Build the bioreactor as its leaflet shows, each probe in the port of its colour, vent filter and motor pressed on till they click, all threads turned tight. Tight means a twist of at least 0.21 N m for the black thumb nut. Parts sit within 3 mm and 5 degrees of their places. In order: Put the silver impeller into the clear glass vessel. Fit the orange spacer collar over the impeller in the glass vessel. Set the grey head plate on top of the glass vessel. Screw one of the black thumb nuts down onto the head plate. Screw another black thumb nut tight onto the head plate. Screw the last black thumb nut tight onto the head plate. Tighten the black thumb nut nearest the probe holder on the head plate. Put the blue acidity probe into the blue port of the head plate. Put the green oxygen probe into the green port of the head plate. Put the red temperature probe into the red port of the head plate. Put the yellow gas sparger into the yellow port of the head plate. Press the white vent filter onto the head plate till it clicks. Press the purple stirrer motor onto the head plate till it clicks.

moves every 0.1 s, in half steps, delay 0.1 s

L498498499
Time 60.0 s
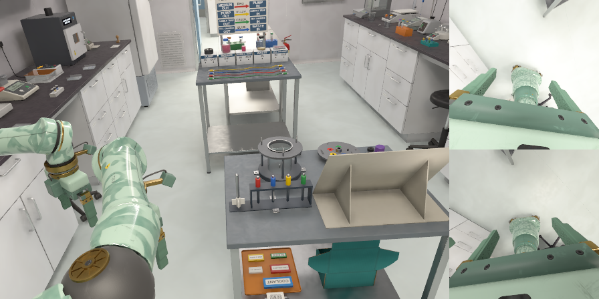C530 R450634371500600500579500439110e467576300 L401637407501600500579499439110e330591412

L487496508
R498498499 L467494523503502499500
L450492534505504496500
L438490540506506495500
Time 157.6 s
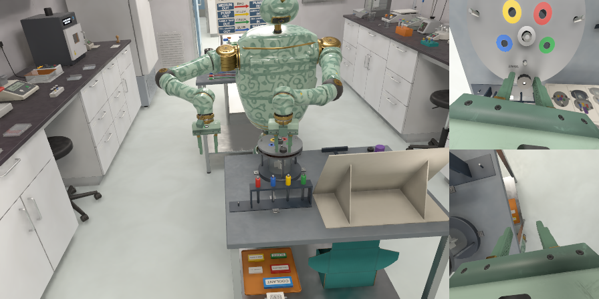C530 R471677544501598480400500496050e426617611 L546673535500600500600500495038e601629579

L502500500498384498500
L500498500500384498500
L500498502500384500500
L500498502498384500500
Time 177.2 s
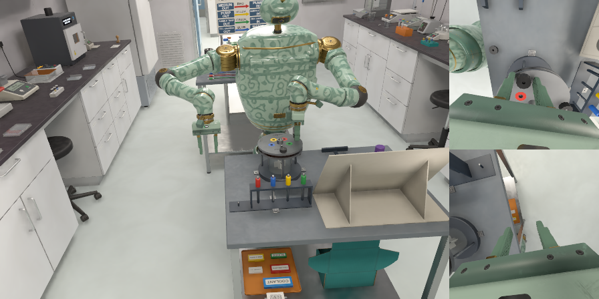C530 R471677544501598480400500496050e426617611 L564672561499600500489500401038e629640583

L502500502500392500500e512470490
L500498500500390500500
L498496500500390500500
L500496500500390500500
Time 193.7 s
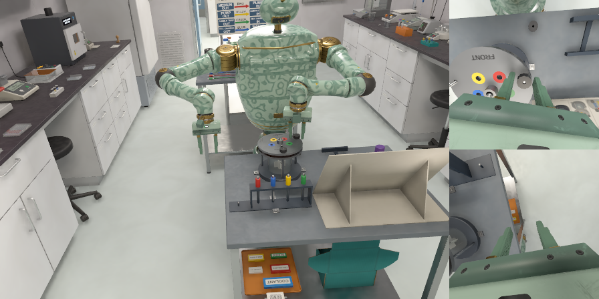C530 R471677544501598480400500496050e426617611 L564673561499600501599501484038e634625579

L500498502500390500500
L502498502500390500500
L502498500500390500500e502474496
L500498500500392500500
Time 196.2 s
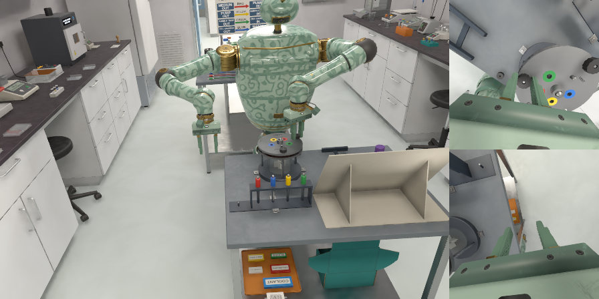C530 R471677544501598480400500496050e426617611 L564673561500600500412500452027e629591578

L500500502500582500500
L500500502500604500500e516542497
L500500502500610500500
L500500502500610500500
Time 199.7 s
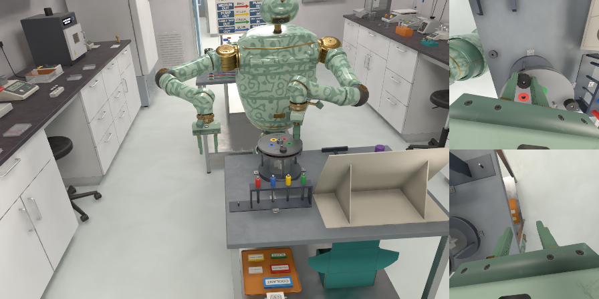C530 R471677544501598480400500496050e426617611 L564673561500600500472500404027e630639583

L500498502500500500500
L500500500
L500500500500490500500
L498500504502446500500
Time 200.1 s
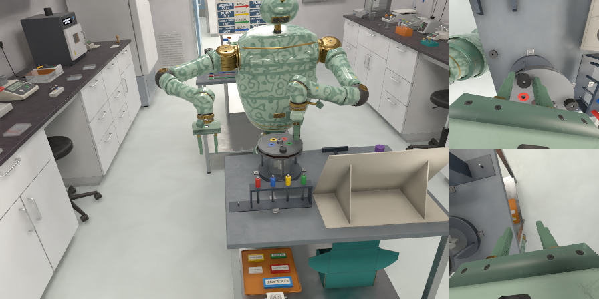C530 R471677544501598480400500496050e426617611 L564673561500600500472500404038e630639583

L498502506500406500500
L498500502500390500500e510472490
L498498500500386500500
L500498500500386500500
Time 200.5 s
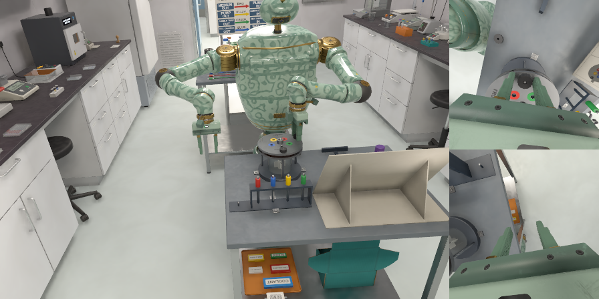C530 R471677544501598480400500496050e426617611 L564673561500600500531500405038e631634581

L500498500498386500500
L500498502498386500500e508472494
L502498500500388500500
L500500500500388502500
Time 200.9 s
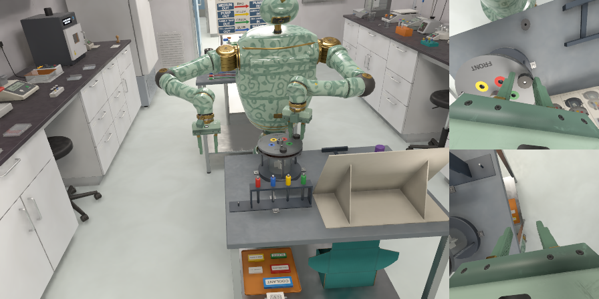C530 R471677544501598480400500496050e426617611 L564673562500600500593500464038e633626579

L500498500500386500500
L500498500500386500500
L500498500500386500500
L502498500500388500500
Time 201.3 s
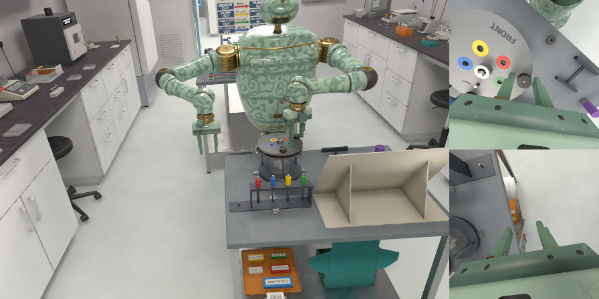C530 R471677544501598480400500496050e426617611 L564673561499600500588500548038e634619578

L500498500500388500500
L500498502500386500500e498474498
L500498502500386500500
L500500500500388502500
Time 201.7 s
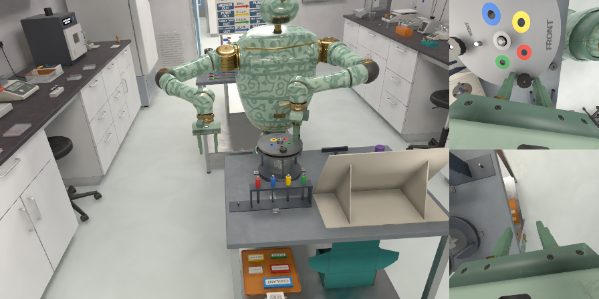C530 R471677544501598480400500496050e426617611 L564673561500600500520500598038e634611577

L500500500500398502500
L502498500500440500500
L500498500500480500500
hold
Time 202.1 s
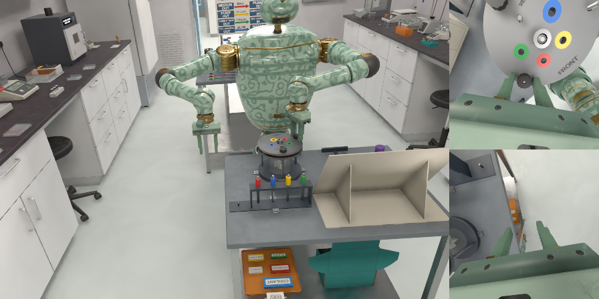C530 R471677544501598480400500496050e426617611 L564673561499600500453500588038e633606577

hold
L500498502500502500462
hold
hold
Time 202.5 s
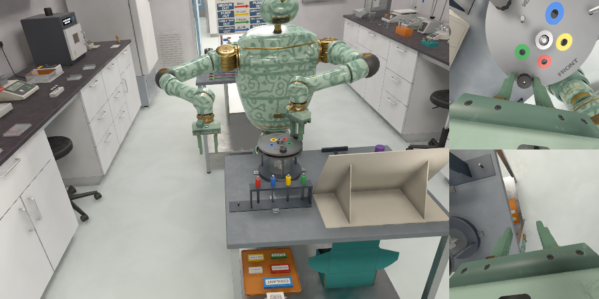C530 R471677544501598480400500496050e426617611 L564673561499600500451499587027e633606577

hold
L502500500500510500500
L502500500500550500500
L502500502500588498500
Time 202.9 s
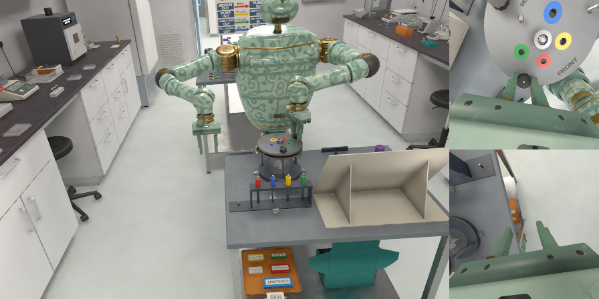C530 R471677544501598480400500496050e426617611 L564673561499600500454499589027e633606577

L502500502500604498500
L500500502500606500500
L502500500498606500500
L502500500498606500500
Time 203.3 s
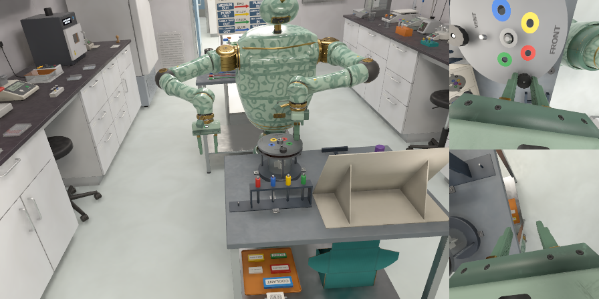C530 R471677544501598480400500496050e426617611 L564673562499600501526500597027e634612577

L500500500500606500500e500536504
L500500500498606500500
L500500500498606500500
L500500500500606500500
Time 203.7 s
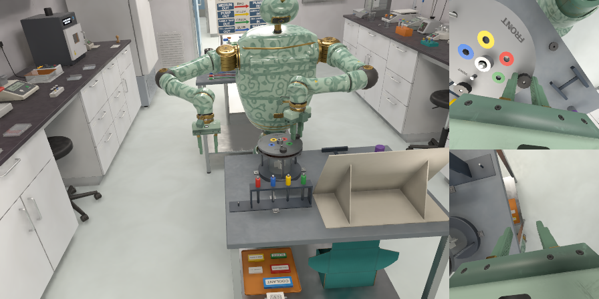C530 R471677544501598480400500496050e426617611 L564673562499600501588500547027e634619578

L500500500500606500500
L500500500500596500500e496534506
L498500500500556500500
L498500500500518500500
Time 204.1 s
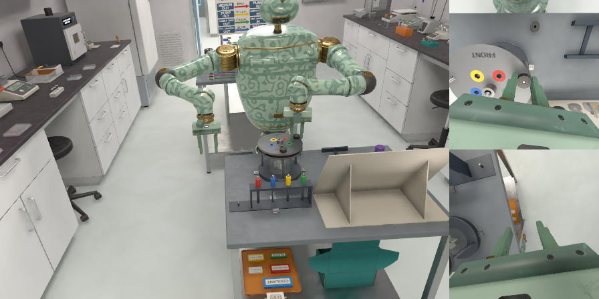C530 R472677544501598480400500496050e426617611 L564673561499600501596501471027e634626579

hold
hold
L498500500500520500500
L498500502500542500500
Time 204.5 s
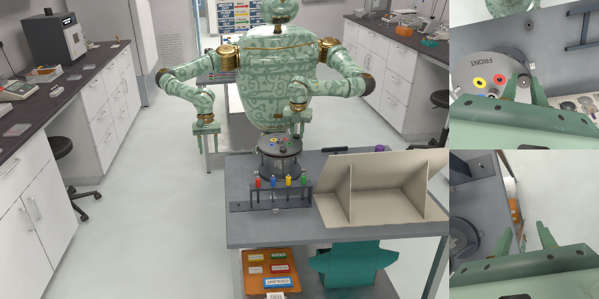C530 R472676544501598480400500496050e426617611 L564673561499600501593501463027e633627579

L498500502500548500500
L498500502500548500500
L498500502500548500500
L498500502500550500500
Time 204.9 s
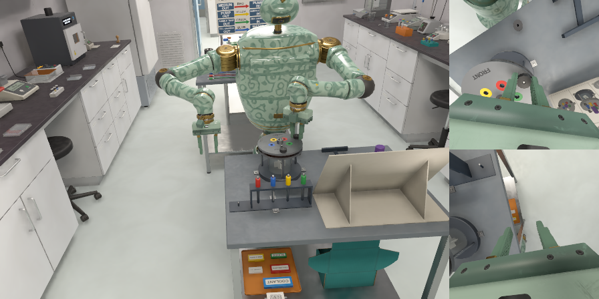C530 R472677544501598480400500496050e426617611 L564673561500600500575501434027e633629580

L498500502500550500500
L498500502500546500500
L498500502500536500500
L500500502500488500500
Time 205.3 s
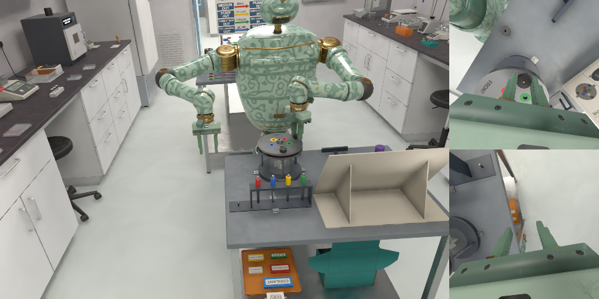C530 R472677544501598480400500496050e426617611 L564673561500600500546500411027e632632581

L500500502500474500500
hold
hold
hold
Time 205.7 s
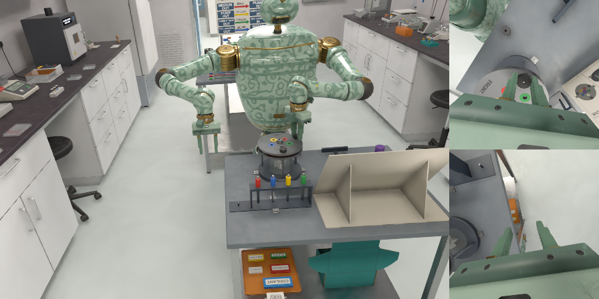C530 R471677544501598480400500496050e426617611 L564673561500600500551501414027e632631580

L500500502500510500500
L500500502500522500500
L500500502500526500500
L500500502500526500500
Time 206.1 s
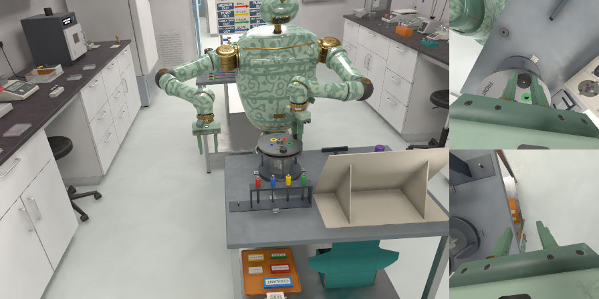C530 R471677544501598480400500496050e426617611 L564673561500600500542500409027e632632581

L500500502500518500500
hold
hold
L500500502500502500515
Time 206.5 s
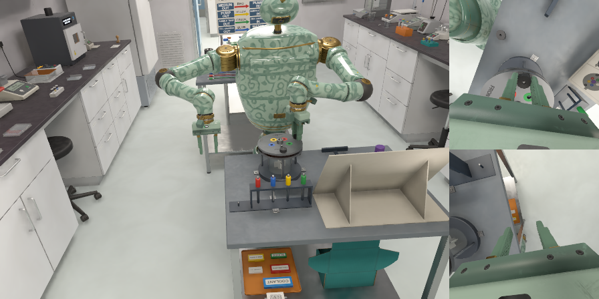C530 R471677544501598480400500496050e426617611 L564673561500600500534500406027e632632581

hold
hold
L500498500
L500494500
L500472500500498500500
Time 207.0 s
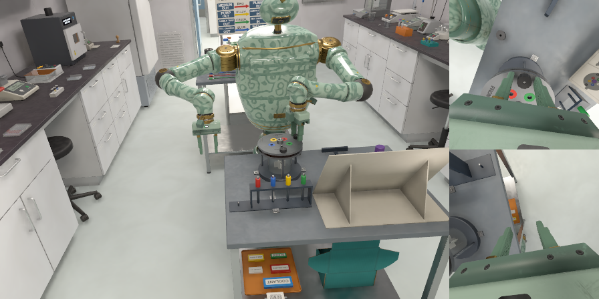C530 R471677544501598480400500496050e426617611 L564673561500600500533500406042e632633581

L502452504500492500504
L507454524500466500500
L512468547500438500500
L516484555500426500500e528464501
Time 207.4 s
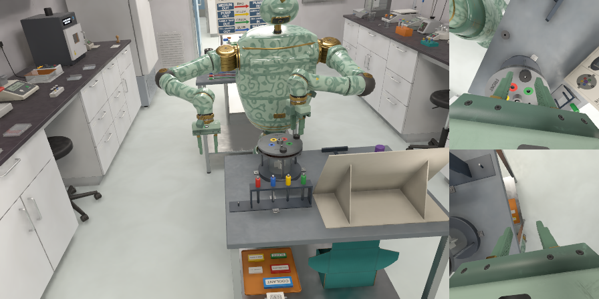C530 R471677544501598480400500496050e426617611 L565665564500600500544500410046e634625579

L516494557500424500500
L514498555500424500500
L514500551500424500500
L514504549500426500500
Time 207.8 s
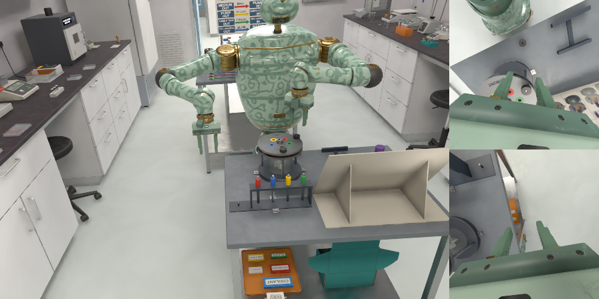C530 R471677544501598480400500496050e426617611 L568663576500600500586500449046e639617579

L512510547500426500500
L510520538500424500500
L509530530502424500500e506500502
L505538520502424500500e504510500
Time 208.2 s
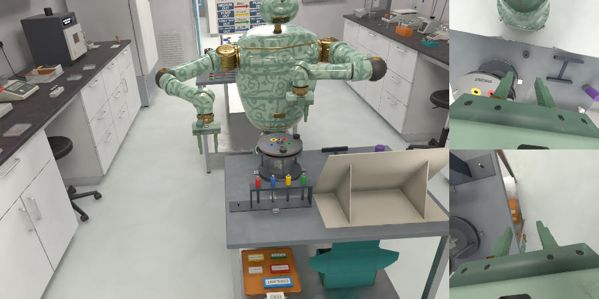C530 R471677544501598480400500496050e426617611 L571666585500600499600500504046e642611580

L504544512500424500500e500514500
L502546506500426500500
L500546502500426500500
L500548500500424500500
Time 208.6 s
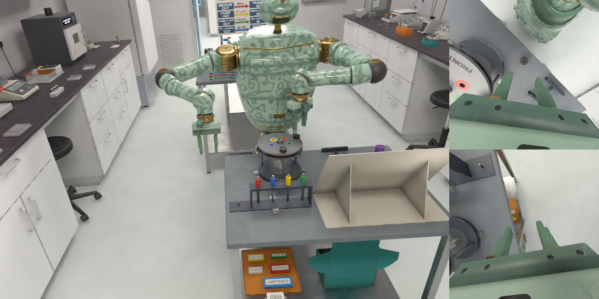C530 R471677544501598480400500496050e426617611 L572676588500600500581500558046e643613580

L502550502498424500500
L502554502498426500500
L500556500500426502500e500538506
L500560502500428502500
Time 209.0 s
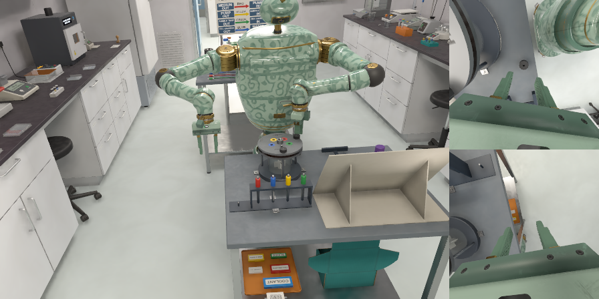C530 R471677544501598480400500496050e426617611 L572687588501600500536500593046e641618580

L502560502500436500500
L502552502500458500500
L500540500498480500500
L500522500
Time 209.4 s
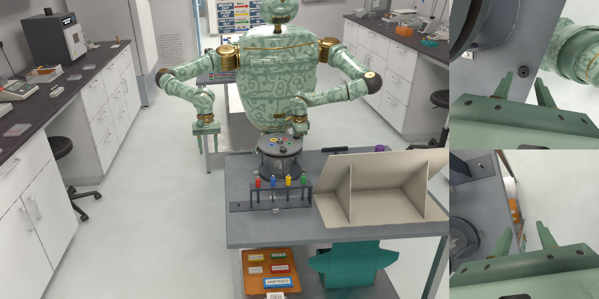C530 R471677544501598480400500496050e426617611 L572700588500600501490499600046e641627582

L500506502500498500500
hold
hold
hold
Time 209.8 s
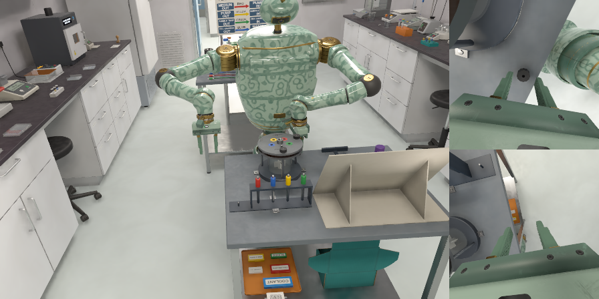C530 R471677544501598480400500496050e426617611 L572703589501600500487500599046e640629582

L500502500500502502500
L498506500
L498510500
L500510500
L500510500
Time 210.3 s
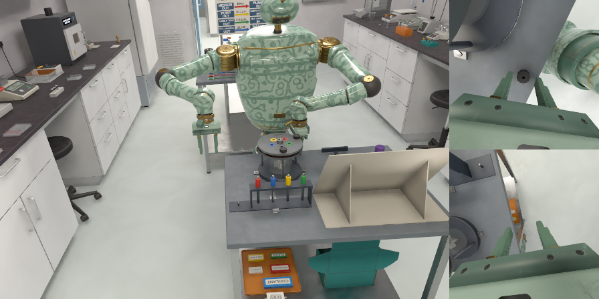C530 R471677544501598480400500496050e426617611 L571704588500600500488500599046e640630582

L500510500
L500510500
L502510500
L502510502
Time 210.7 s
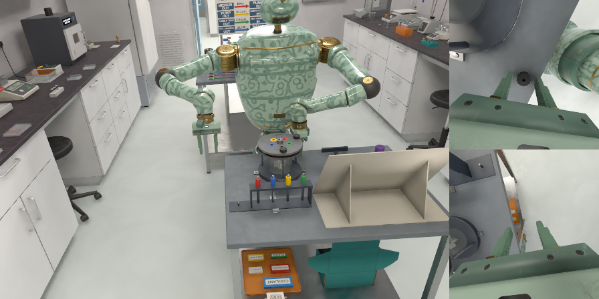C530 R471677544501598480400500496050e426617611 L571707588500600500488500599046e640631583

L500508502
L500504500
L500502500
hold
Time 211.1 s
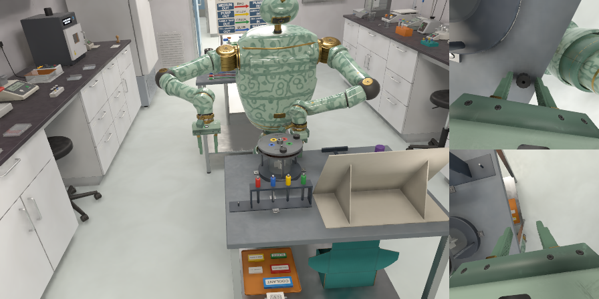C530 R471677544501598480400500496050e426617611 L571709588500600500488500599046e640633583

hold
L500498500498500500460
L500498500498500500460
L500500502500500500474
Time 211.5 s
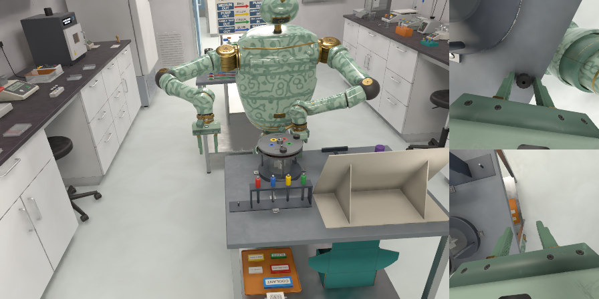C530 R471677544501598480400500496050e426617611 L571709588500600500488500599026e640633583

hold
hold
hold
L500474500500494500500
L500446500500486500500
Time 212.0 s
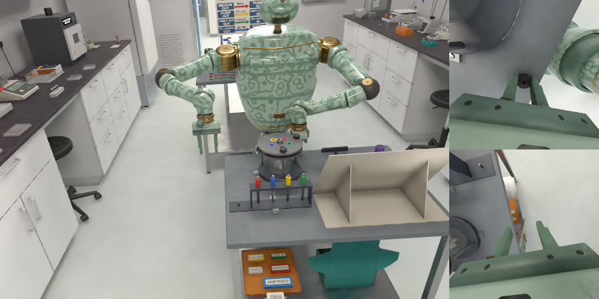C530 R471677544501598480400500496050e426617611 L571708588500600500487500599025e640633583

L500424500500472500500
L498408500500460500500
L496400498502450500500
L490398494502442500500
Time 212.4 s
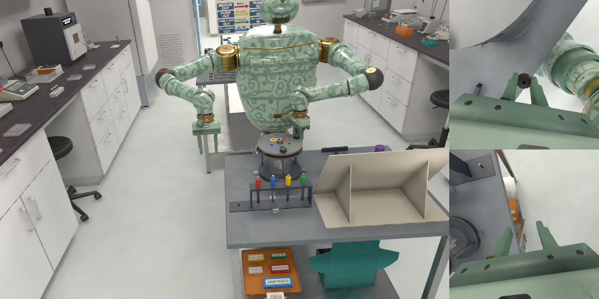C530 R471677544501598480400500496050e426617611 L571690588500600499463500593025e641621580

L473404485500438500500
L453414474500436500500
L438434461500432500500
L426454453500432502500
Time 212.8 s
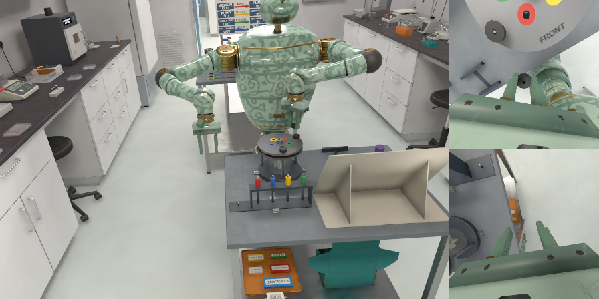C530 R471677544501598480400500496050e426617611 L564671584500600500424500565025e635602578

L418468449500434502500e420470493
L416474449498436502500e416478497
L414478446498438502500e416484501
L416480447498442502500
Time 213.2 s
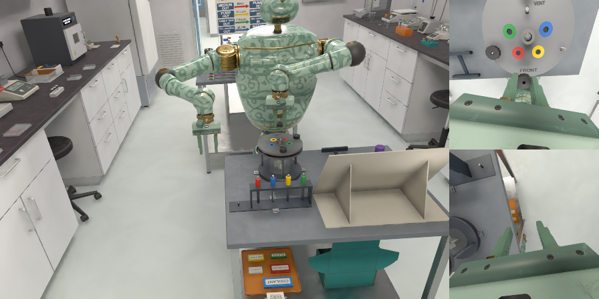C530 R471677544501598480400500496050e426617611 L546664572501600500402501520025e618593576

L420482449498450502500
L428486455498460502500
L453508470498474502500
L479530485498486500500
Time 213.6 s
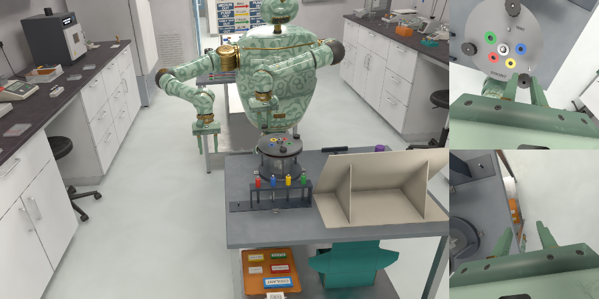C530 R471677544501598480400500496050e426617611 L529660562500600501401500485025e599591578

L496534494498494500500
L500528500
L502516502
hold
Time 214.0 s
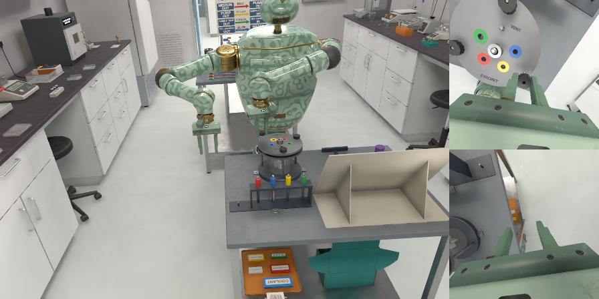C530 R471677544501598480400500496050e426617611 L527667561500600500402500480025e595595578

hold
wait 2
L500502500
L500504500
L500506502502500502500
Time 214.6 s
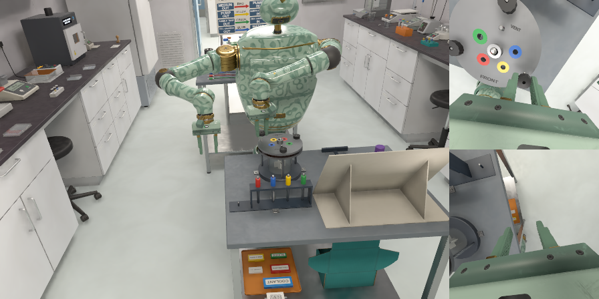C530 R471677544501598480400500496050e426617611 L528668561500600500402500480025e595596578

L500506502
L500506500500500500500
L500504500
L500504502
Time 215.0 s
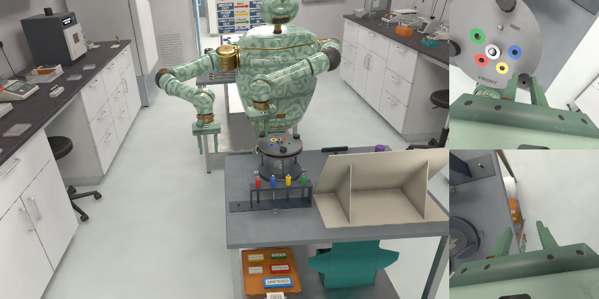C530 R471677544501598480400500496050e426617611 L527669561500600501402500480025e595597578

L500506502
L500506502
L500504502
L500504502
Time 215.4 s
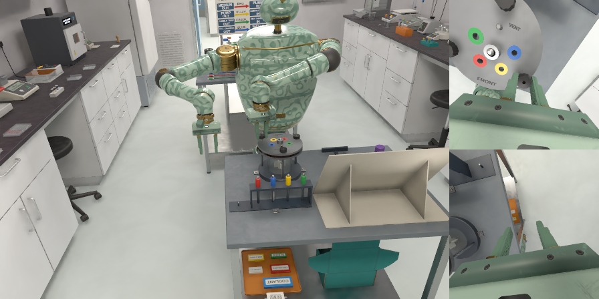C530 R471677544501598480400500496050e426617611 L527671561500600500402500480025e595598578

L502506502
L502506500
L500506500
L500504502
